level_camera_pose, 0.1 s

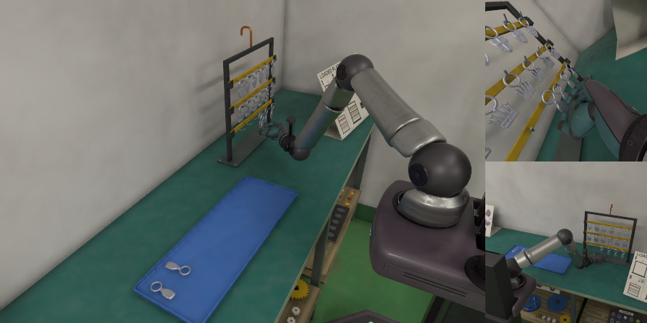R 68 621 1227, -87 13 48, 48 0 88, 8, tips 18 31 107, 18 62 108, 7 45 63, -10 42 56, -22 42 51. Base. Camera 1496, -1 54 84, 100 1 0
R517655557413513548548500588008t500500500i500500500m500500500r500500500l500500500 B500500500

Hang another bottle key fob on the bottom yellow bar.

R516655557413514547547500588000t501509496i502491495r500499501
